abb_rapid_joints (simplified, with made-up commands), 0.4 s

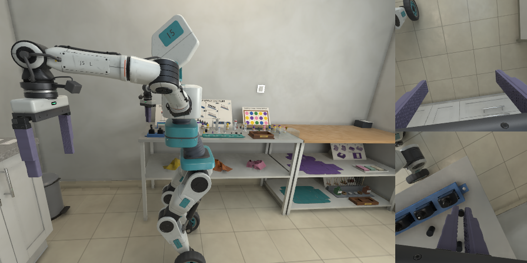R joints 84 93 -76 130 -84 97 -18, 303 -390 128, 0 -1 -100, 82 -58 1, 11. L joints -12 115 10 72 114 -95 -12, 386 600 244, 0 0 -100, 0 100 0, 128. Torso joints 320. Base. Camera 50 1085 469, -10 -96 -28, -100 9 4
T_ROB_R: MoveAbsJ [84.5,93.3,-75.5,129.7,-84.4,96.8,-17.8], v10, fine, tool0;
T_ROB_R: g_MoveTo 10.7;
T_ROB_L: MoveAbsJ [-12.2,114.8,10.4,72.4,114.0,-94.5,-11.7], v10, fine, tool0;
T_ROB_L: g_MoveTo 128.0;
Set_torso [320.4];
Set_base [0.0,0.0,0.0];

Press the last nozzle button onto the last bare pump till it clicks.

T_ROB_R: MoveAbsJ [84.3,92.4,-75.3,130.5,-83.9,96.6,-16.2], v30, fine, tool0;
T_ROB_R: g_MoveTo 0.0;
